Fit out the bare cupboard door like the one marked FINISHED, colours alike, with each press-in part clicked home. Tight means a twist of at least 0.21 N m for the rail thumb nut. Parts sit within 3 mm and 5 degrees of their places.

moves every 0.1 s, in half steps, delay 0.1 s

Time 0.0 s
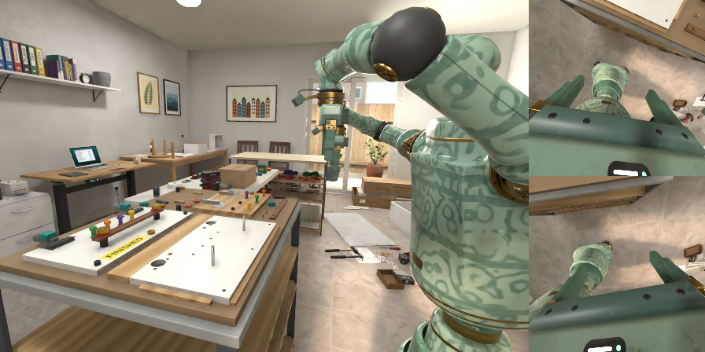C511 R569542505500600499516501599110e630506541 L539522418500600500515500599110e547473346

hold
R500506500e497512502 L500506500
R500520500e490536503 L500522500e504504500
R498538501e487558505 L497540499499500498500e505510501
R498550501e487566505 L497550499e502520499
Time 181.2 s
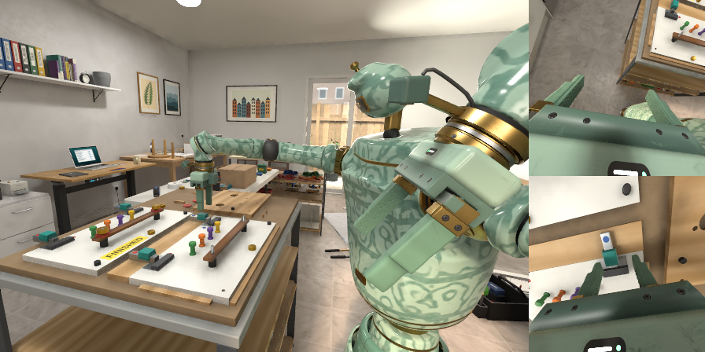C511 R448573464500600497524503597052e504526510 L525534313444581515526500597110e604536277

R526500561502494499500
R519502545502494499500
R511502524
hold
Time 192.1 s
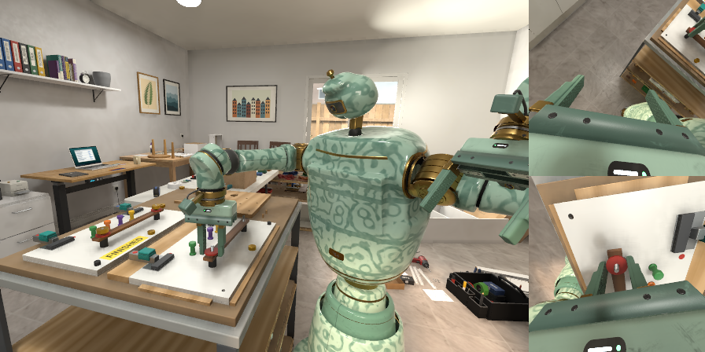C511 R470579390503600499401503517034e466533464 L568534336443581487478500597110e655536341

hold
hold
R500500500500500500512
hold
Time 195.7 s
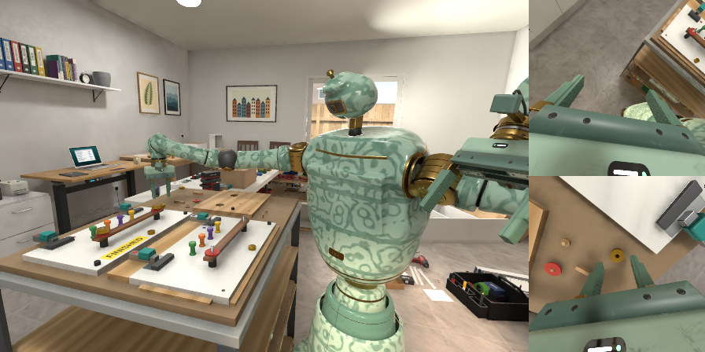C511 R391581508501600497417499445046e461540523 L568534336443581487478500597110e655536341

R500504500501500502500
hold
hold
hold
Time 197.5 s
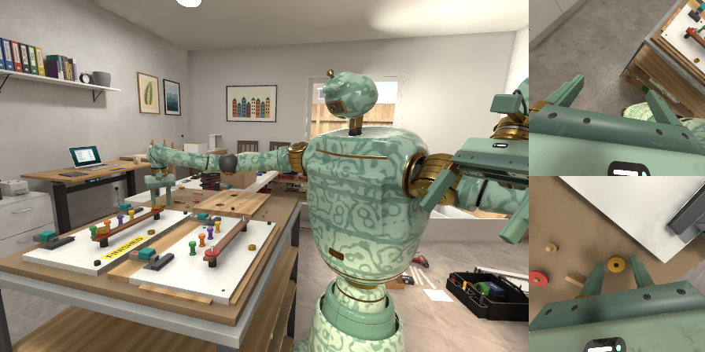C511 R391590507500600497417499444046e462544523 L568534336443581487478500597110e655536341

hold
hold
R501500502500500500460
R501500502500500500460
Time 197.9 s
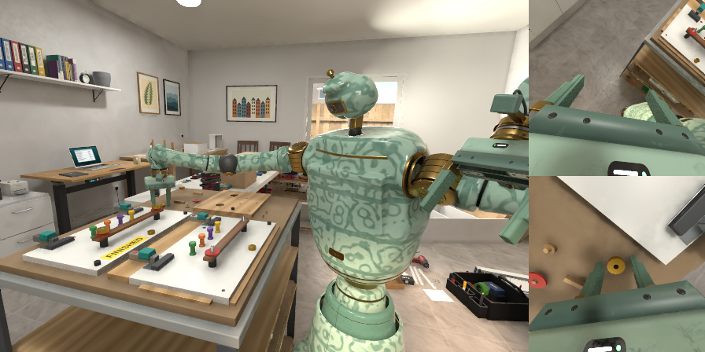C511 R391591507500600497417499444046e462544523 L568534336443581487478500597110e655536341

R501498502500500500465
hold
R502498499
hold
hold
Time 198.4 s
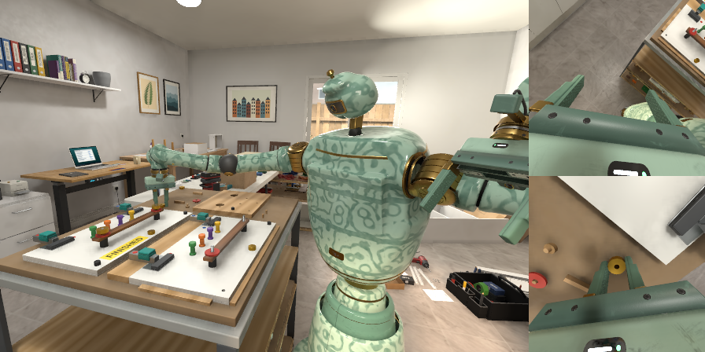C511 R391591507500600497417499444029e462544523 L568534336443581487478500597110e655536341

hold
hold
hold
R501498502
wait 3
R502472499500494500500
R504444495500486500500
R514422480500476500500
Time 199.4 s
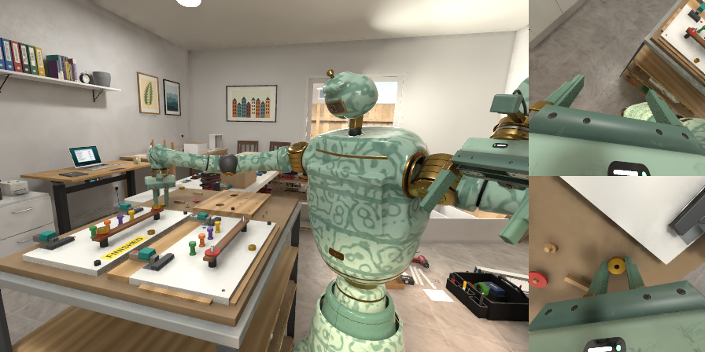C511 R391589507501600497418499443029e462544523 L568534336443581487478500597110e655536341

R526418462500468500500
R539434443502464499500
R549454428502464499500
R554476418499464498500e502492511
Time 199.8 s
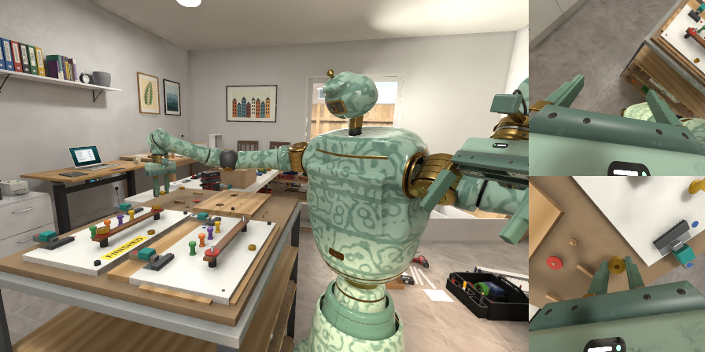C511 R396574500500600498432498427029e462540525 L568534336443581487478500597110e655536341

R558488412498462497500e501492506
R558494412498462497500
R558496412499464498500e497492490
R559496411499464498500e495492484
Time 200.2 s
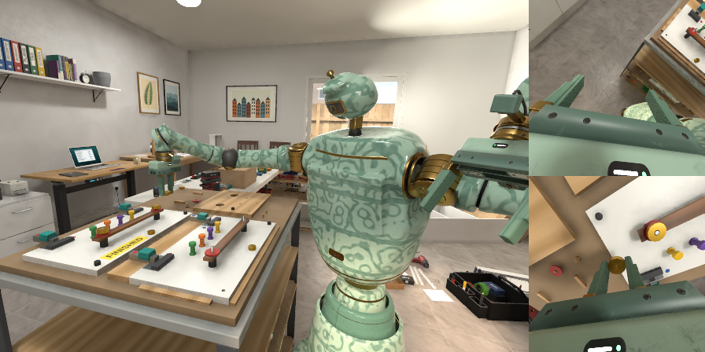C511 R408570483501600498454499411029e462539526 L568534336443581487478500597110e655536341

R560496412499464498500
R559498411499462498500
R557498410499462498500e489492465
R558496412499464498500
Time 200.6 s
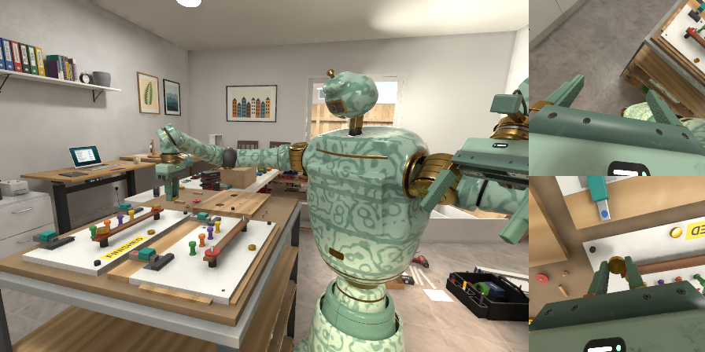C511 R420569465501600498479499402029e460538521 L568534336443581487478500597110e655536341

R559496413500464500500
R559496413500464500500
R558496412500464500500
R556496413497464499500e494488441
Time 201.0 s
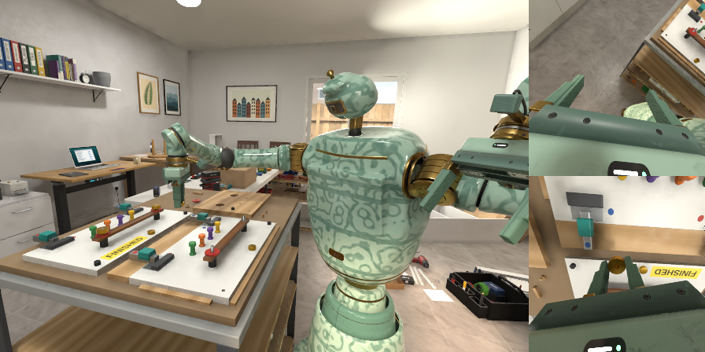C511 R433568447502600499505499400029e458536511 L568534336443581487478500597110e655536341

R557496414497464499500e496490437
R557494414500464500500
R557496414500464500500
R556496413500464500500
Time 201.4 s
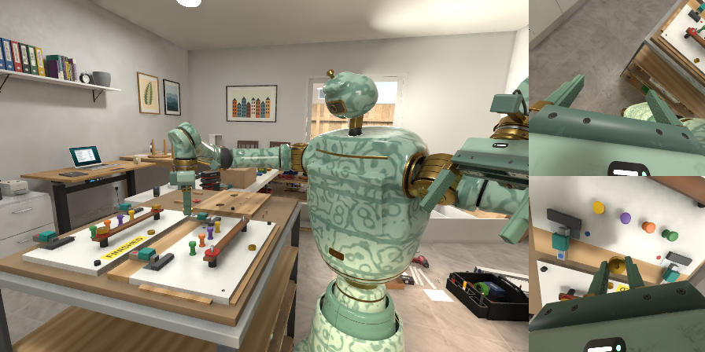C511 R445568428503600499531498405029e457535497 L568534336443581487478500597110e655536341

R557496414497464499500
R555496415497464499500e515492422
R555496415500464500500
R557498414500464500500
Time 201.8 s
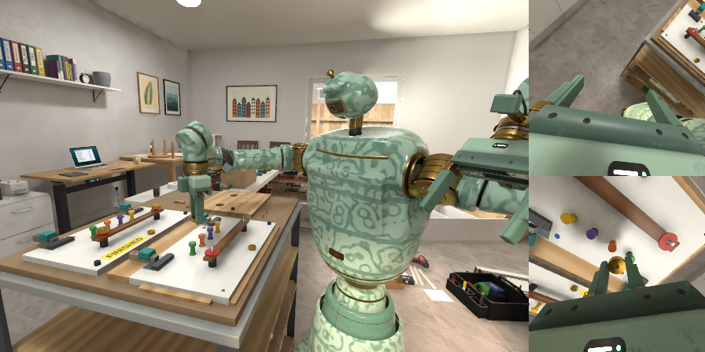C511 R457567410504600499555497416029e460534481 L568534336443581487477500597110e655536341

R555502415498464501500
R544508433498470501500
R531514454498478501500
R517512477
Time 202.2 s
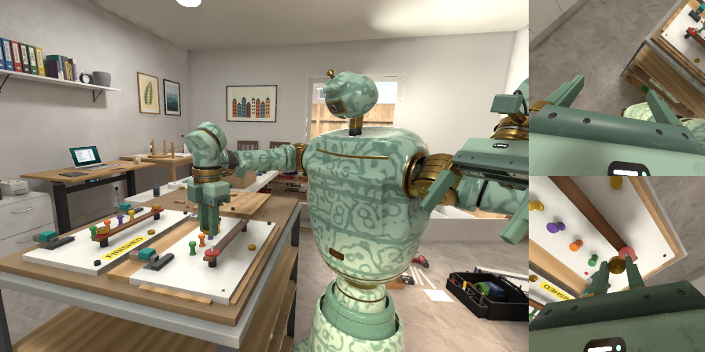C511 R468568394504600500574497433029e466534464 L568534336443581487477500597110e655536341

R505504493500496500500
hold
hold
hold
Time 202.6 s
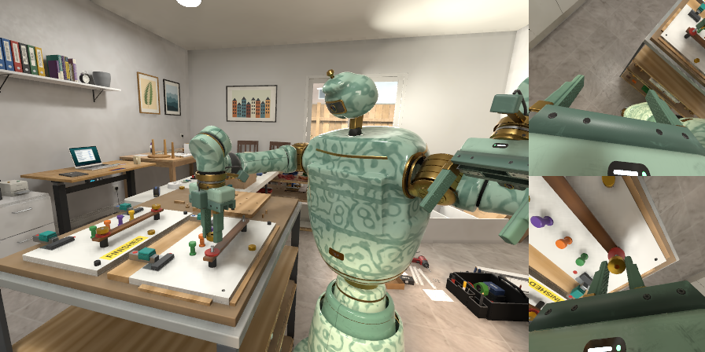C511 R471569391504600499577497437029e468535461 L568534336443581487478500597110e655536341

hold
R499498503
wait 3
R500508500497500499500
R499516498
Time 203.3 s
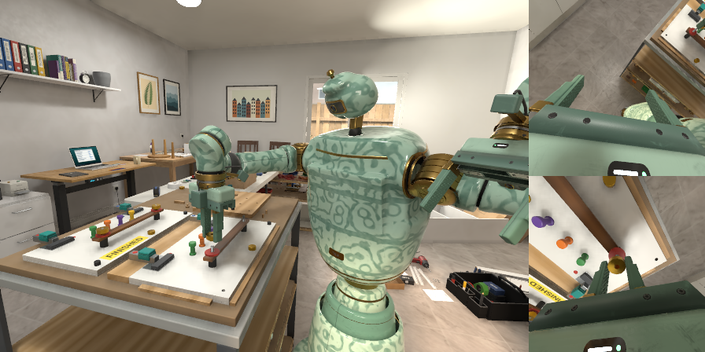C511 R470569391504600499577497437029e468535461 L568534336443581487478500597110e655536341

R500518500
R502514499
R500510500
R501510502
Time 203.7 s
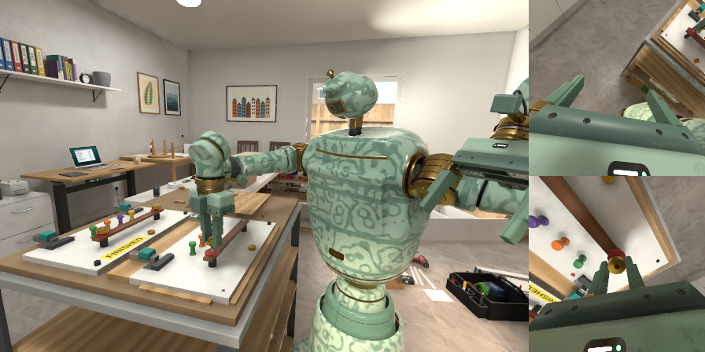C511 R470573391504600498577496437029e468538461 L568534336443581487478500597110e655536341

R501506502
hold
hold
hold
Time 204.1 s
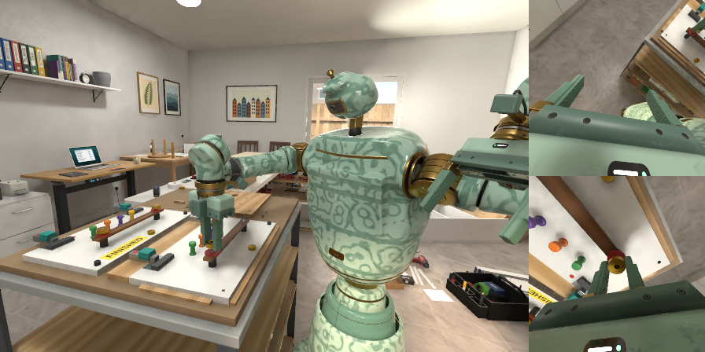C511 R470574391504600498577496437029e468540462 L568534336443581487478500597110e655536341

hold
R501504502
R501510502500508500500
R500508500500544500500
R499502503502582499500
R499502503502604499500
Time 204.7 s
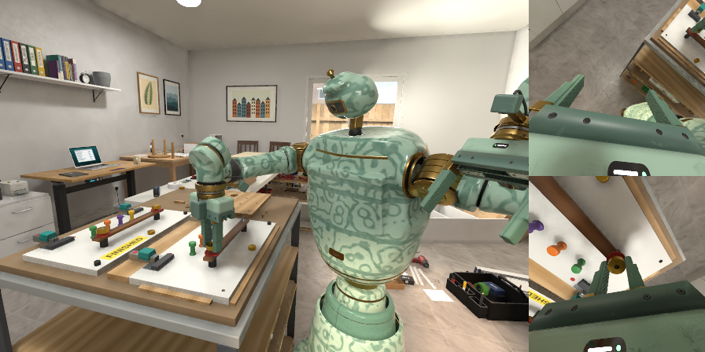C511 R470575391504600498569496428029e468540462 L568534336443581487478500597110e655536341

R499502503502608499500e495474507
R499502503502610499500
R499502503502608499500
R499502503502608499500
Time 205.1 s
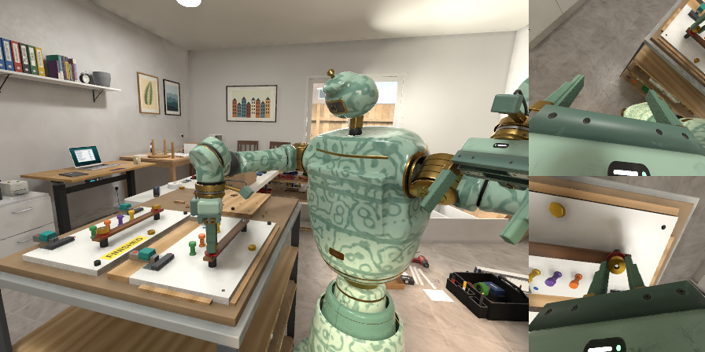C511 R470575390504600498500498400029e466534463 L568534336443581487478500597110e655536341

R499502503502608499500
R498502504502608499500
R498502504502610499500
R498502504502608499500
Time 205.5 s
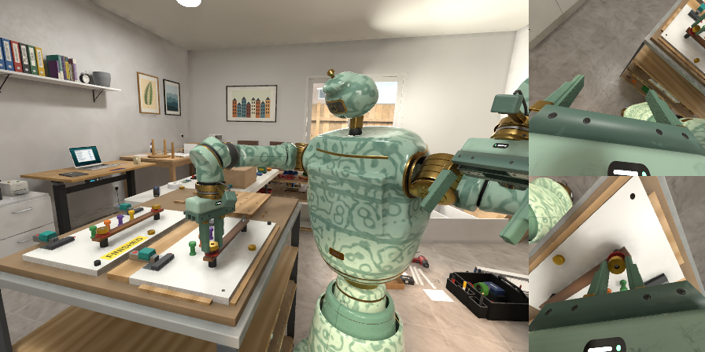C511 R471575390504600498430501429029e466527465 L568534336443581487478500597110e655536341

R498502504502608499500
R498502504503608498500
R498502504502608496500
R496502505502608499500
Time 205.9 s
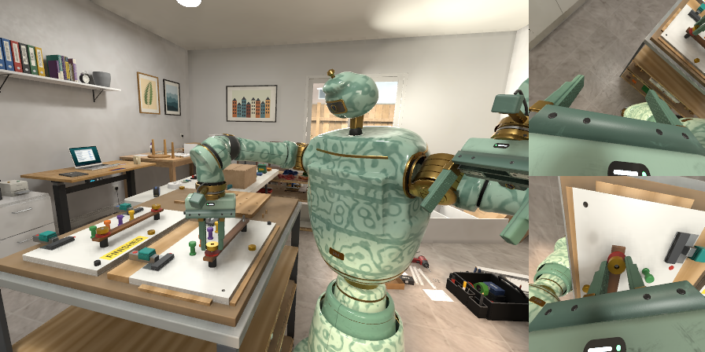C511 R471575390503600498400503499029e467520465 L568534336443581487477500597110e655536341

R496502505502608499500
R496502505502606499500
R496502505502608499500
R496500505502608499500
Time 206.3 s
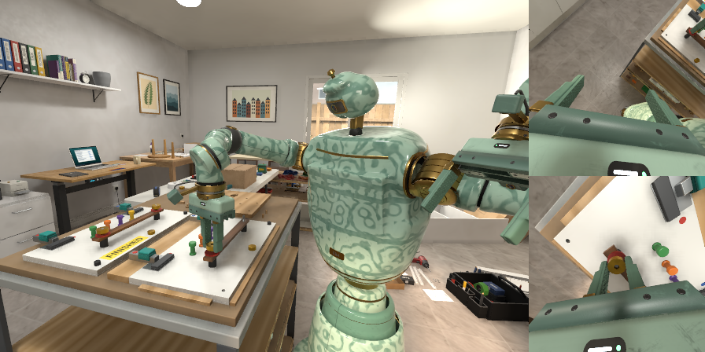C511 R471576390504600498428504569029e468514465 L568534336443581487477500597110e655536341

R494500506502608499500
R495500507503608501500
R495500507503600501500
R495500507503566501500
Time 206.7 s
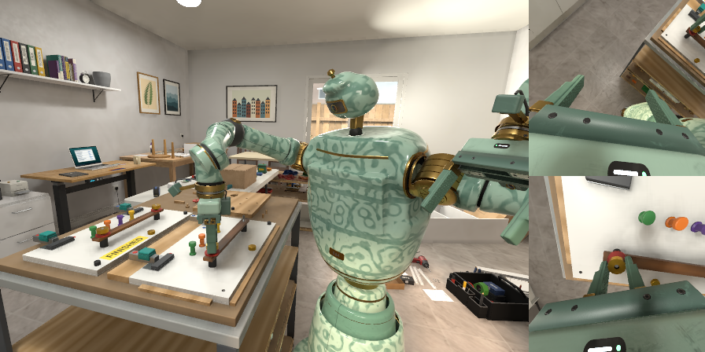C511 R471576390504600497498503600029e470507464 L568534336443581487477500597110e655536341

hold
R495500507503504501500
hold
R493500508503498501513
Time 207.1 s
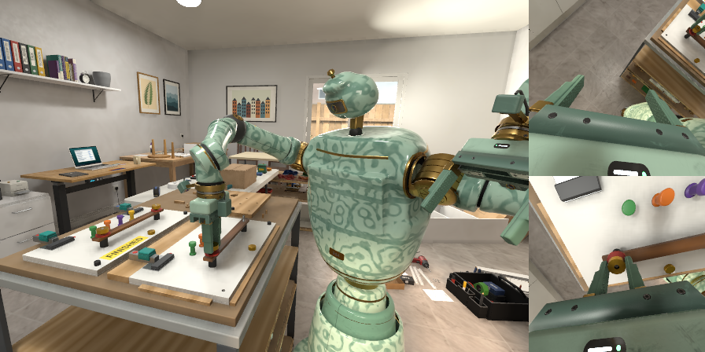C511 R471576390504600497527502596029e471505464 L568534336443581487478500597110e655536341

hold
hold
hold
hold
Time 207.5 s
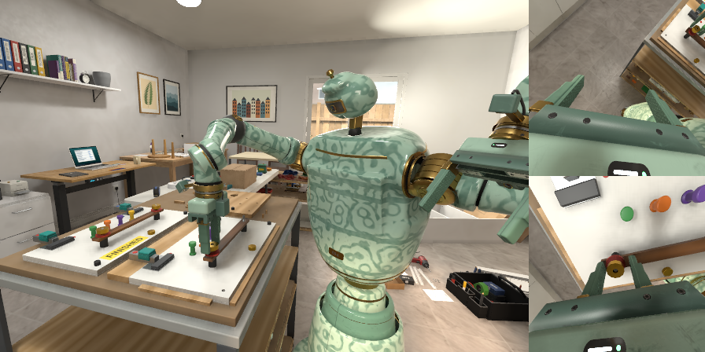C511 R470576391504600498527501596042e471505464 L568534336443581487478500597110e655536341

hold
R503498501500492500500
R503500501500454500500
R502500499500414500500
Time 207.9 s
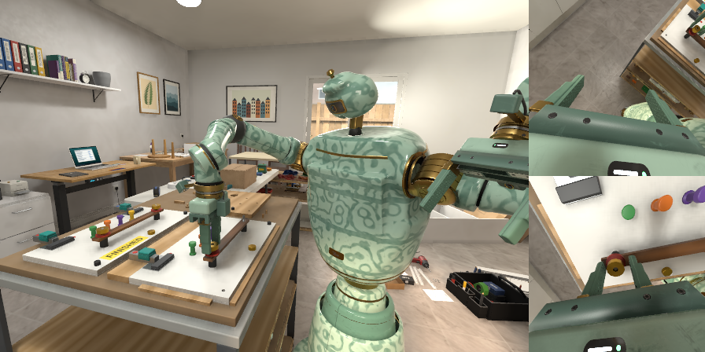C511 R470576391504600498521501598042e471505464 L568534336443581487478500597110e655536341

R502500499500392500500e489528502
R500500500498388501500
R503500501498386501500
R501500502498388501500
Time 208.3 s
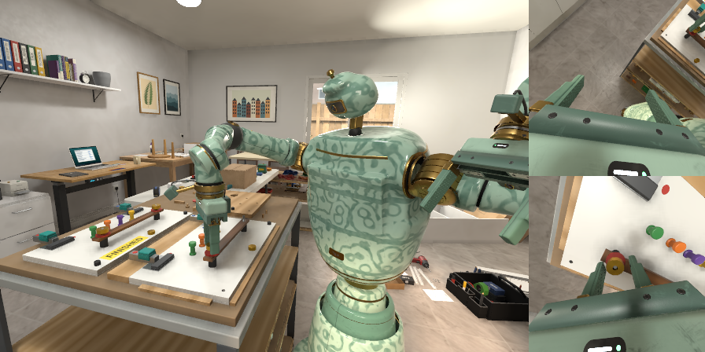C511 R470576391504600499447503585042e469511464 L568534336443581487478500597110e655536341

R500500500500388500500
R500500500500386500500
R502500499500386500500
R502500499498386501500
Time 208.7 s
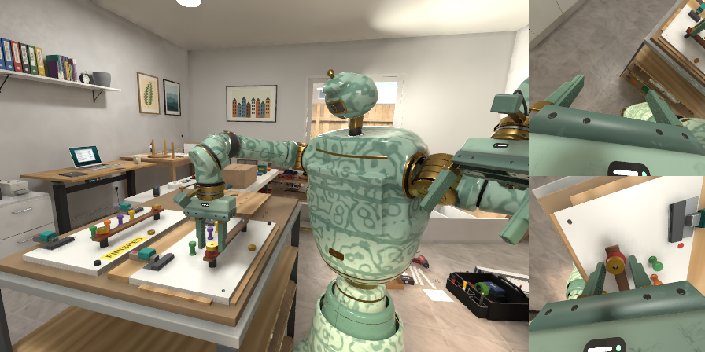C511 R470576391504600499402504520042e467518465 L568534336443581487478500597110e655536341

R502500499498386501500
R500498500500386500500
R500498500500386500500
R503500501500386500500
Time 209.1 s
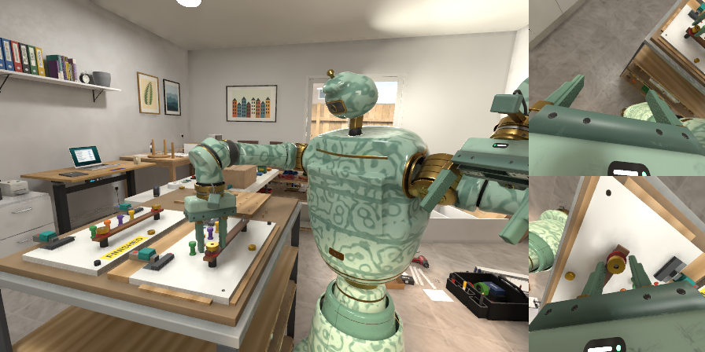C511 R470576391504600499419502442042e466526464 L568534336443581487478500597110e655536341

R503500501498386501500
R502500499498386501500
R500500500498386501500
R500498500500388500500
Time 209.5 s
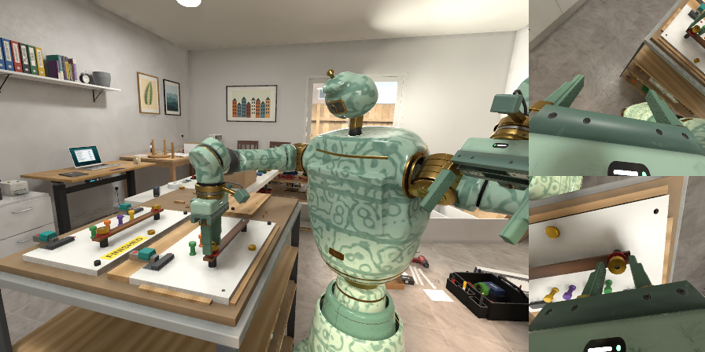C511 R470576391504600498487499401042e466532464 L568534336443581487478500597110e655536341

R502498499500386500500
R502500499498388501500
R502500499498386501500
R501498502499386503500
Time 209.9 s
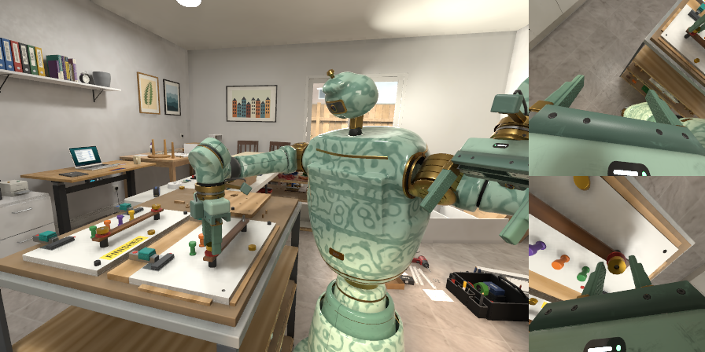C511 R470576391504600498563496423042e467539462 L568534336443581487478500597110e655536341

R501498502501386502500e506518494
R500500500500386500500e502508496
R500500500500386500500e500498500
R500498500500388500500
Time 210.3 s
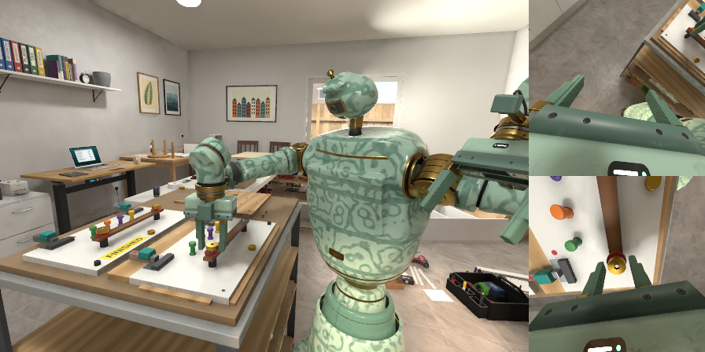C511 R470576391504600499600496495042e469543461 L568534336443581487478500597110e655536341

R503496501498388501500
R502500499500392500500
R500500500500430500500
R500500500500470500500
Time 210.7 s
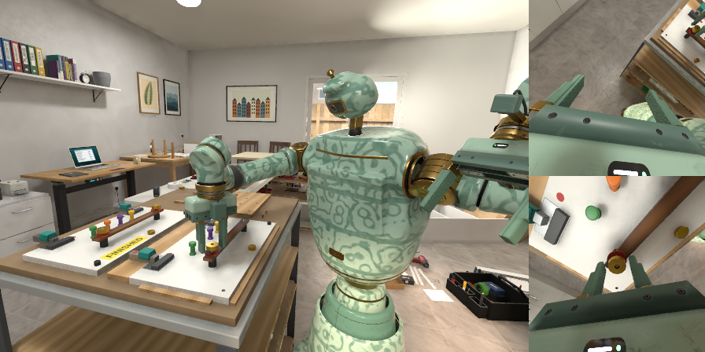C511 R470576391504600499575498566042e470546460 L568534336443581487478500597110e655536341

R501498502
hold
R501498502500500500500
R500498500500500500460
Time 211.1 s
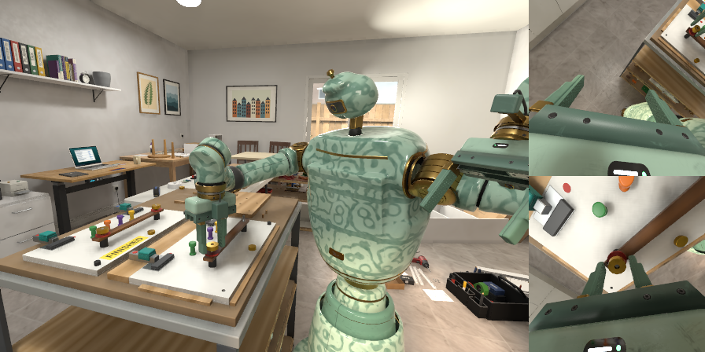C511 R470576391504600498571498570042e471547459 L568534336443581487478500597110e655536341

R500500500500500500460
R500500500501500502471
hold
R498500501500508500500
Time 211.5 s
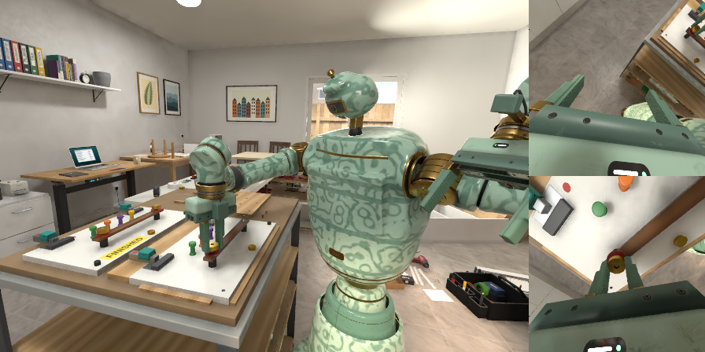C511 R471576391504600499571498570027e471547459 L568534336443581487478500597110e655536341

R498500501500544500500
R498500501500584500500
R499500503500606500500
R499500503500608500500
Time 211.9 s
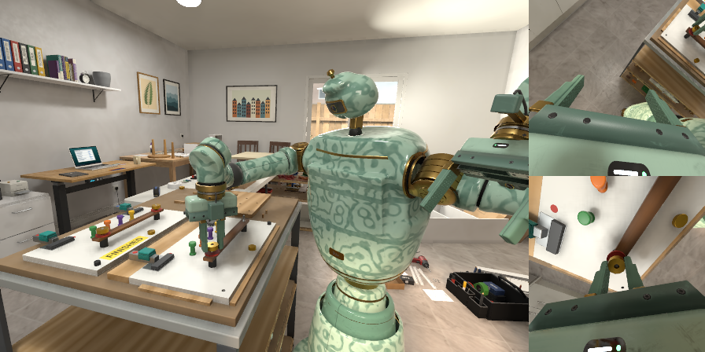C511 R471576390504600498593497537027e469544460 L568534336443581487478500597110e655536341

R499500503502608499500
R500502504502610499500
R500502504502612499500e493474508
R500502504502612499500
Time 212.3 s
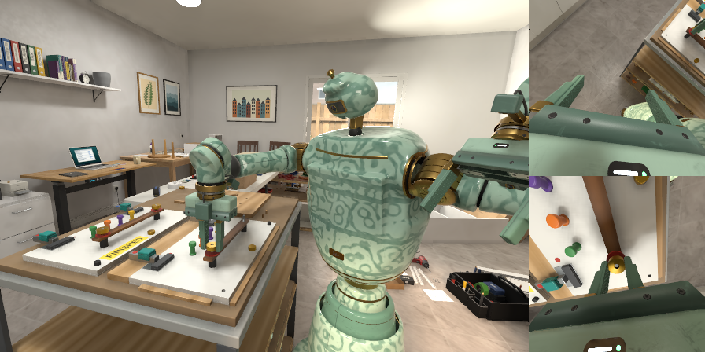C511 R470576390503600498592496461027e467537462 L568534336443581487478500597110e655536341

R500502504502610499500
R500502504501610497500
R500502504501610497500
R500502504502608499500
